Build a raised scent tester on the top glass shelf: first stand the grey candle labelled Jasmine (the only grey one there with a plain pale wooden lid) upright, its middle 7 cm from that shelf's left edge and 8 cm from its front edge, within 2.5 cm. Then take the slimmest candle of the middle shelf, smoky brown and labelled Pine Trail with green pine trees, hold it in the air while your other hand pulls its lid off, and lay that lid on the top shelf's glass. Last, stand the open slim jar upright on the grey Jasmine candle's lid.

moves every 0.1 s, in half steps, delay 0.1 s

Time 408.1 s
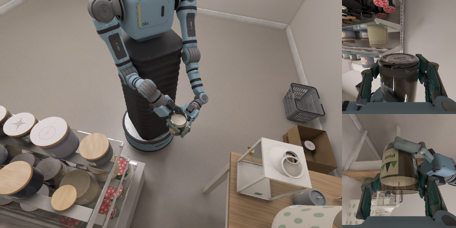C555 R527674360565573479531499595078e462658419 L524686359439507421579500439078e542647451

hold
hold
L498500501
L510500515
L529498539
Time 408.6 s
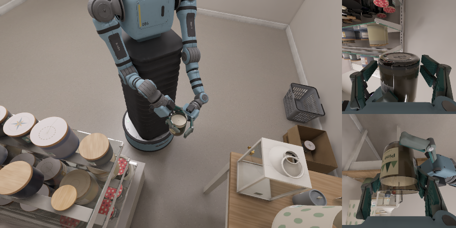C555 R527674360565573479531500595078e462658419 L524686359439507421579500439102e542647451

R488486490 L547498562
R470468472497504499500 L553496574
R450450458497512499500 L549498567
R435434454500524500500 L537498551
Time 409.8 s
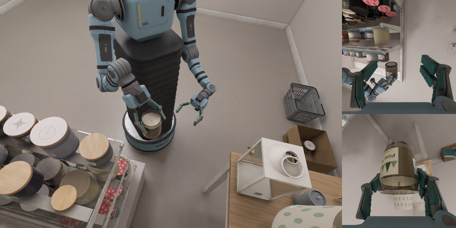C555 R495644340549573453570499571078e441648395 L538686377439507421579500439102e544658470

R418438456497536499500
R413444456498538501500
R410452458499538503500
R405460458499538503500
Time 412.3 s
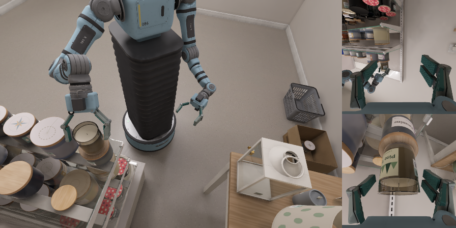C555 R446633316509573432599500514108e405628387 L537686377439507421579500439102e544658470

R495430547
R489422568
R487428581501498502500
R486434588
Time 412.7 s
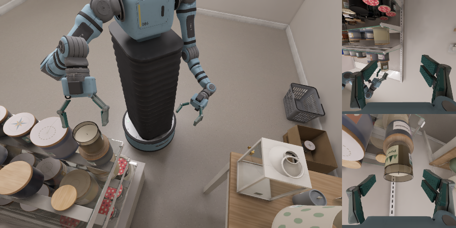C555 R445621325509572432599500513108e400620386 L538686377439507421579500439102e544658470

R487452581
R491468563504500498500
R496482540
R498492519
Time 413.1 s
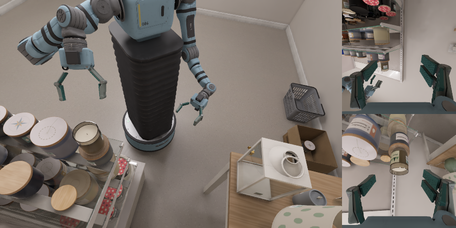C555 R442610341509572431599501514108e389604389 L537685377439507421579500439102e544658470

R500500504504500500500
hold
hold
hold
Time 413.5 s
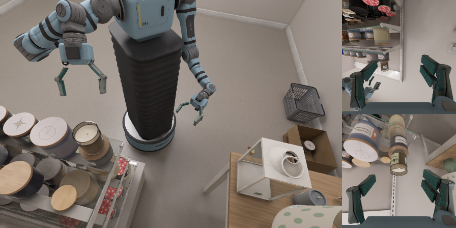C555 R442610344510573432599500514108e389603389 L538686377439507421579500439102e544658470

hold
hold
hold
hold
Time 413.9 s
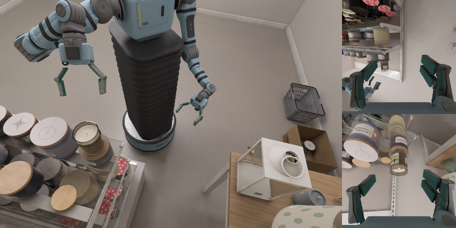C555 R442610344509573432599500514108e389603389 L537686377439507421579500439102e544658470

hold
hold
hold
hold
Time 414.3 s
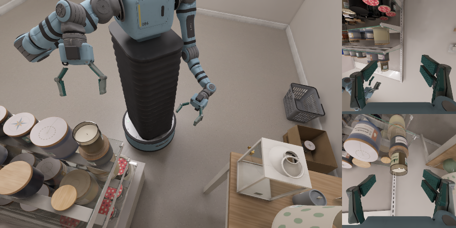C555 R442610344509573432599500514108e389603389 L537686377439507421579500439102e544658470

hold
hold
hold
hold
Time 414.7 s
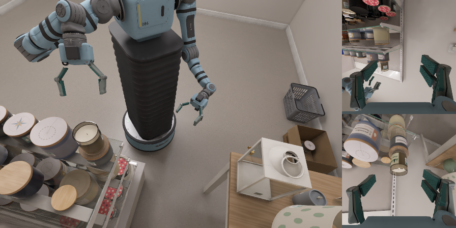C555 R442610344509573432599500514108e389603389 L537686377439507421579500439102e544658470

done
